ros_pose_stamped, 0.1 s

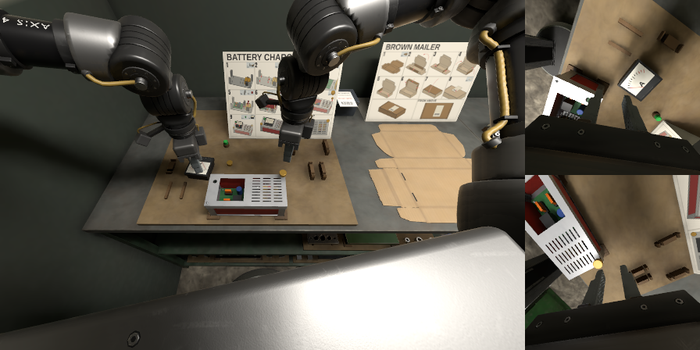R 440 -150 168, 0 0 -100, 89 -45 0, 28. L 477 108 137, -1 0 -100, 100 7 -1, 36. Base. Head -11 55. Camera 121 -13 544, 56 -11 -82, -19 -98 0
right_pose: {position: {x: 0.4397, y: -0.1498, z: 0.1681}, orientation: {x: 0.853, y: 0.523, z: 0.000, w: 0.000}}
right_gripper: {position: 0.0282}
left_pose: {position: {x: 0.4775, y: 0.1077, z: 0.1372}, orientation: {x: -0.683, y: -0.731, z: 0.001, w: 0.004}}
left_gripper: {position: 0.0357}
base: {forward: 0.0000, left: 0.0000, turn_left: 0.000}
head: {pan: -0.192, tilt: 0.960}

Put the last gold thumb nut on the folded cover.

right_pose: {position: {x: 0.4394, y: -0.1501, z: 0.1681}, orientation: {x: 0.853, y: 0.523, z: 0.000, w: 0.000}}
left_pose: {position: {x: 0.5139, y: 0.0654, z: 0.1091}, orientation: {x: -0.683, y: -0.730, z: 0.000, w: 0.001}}
